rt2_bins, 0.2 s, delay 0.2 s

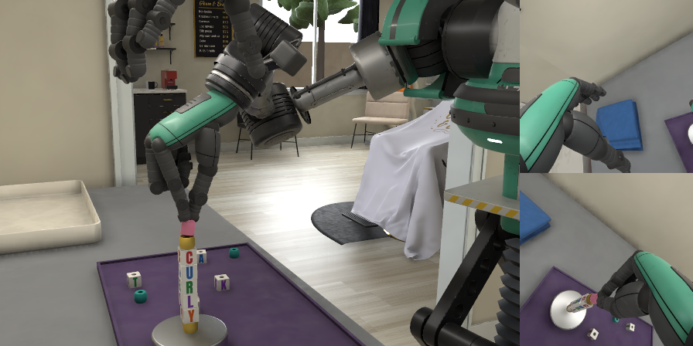R 507 -140 175, 1 0 -100, 98 -18 1, 0, tips 14 39 125, 17 48 124, 6 43 70, -10 40 62, -21 40 56. L 551 -12 336, 0 0 -100, -100 0 0, 96, tips 15 12 123, 21 -106 124, 4 -106 125, -13 -107 122, -28 -104 102. Camera 742 387 337, -52 -83 -20, -84 53 0

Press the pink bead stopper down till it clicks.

0 128 128 131 128 128 128 213 127 123 128 127 132 128 128 128 128 128 128 129 128 128 128 128 128 128 128 128 128 0 128 128 128 128 128 128 128 128 128 128 128 128 128 128 128
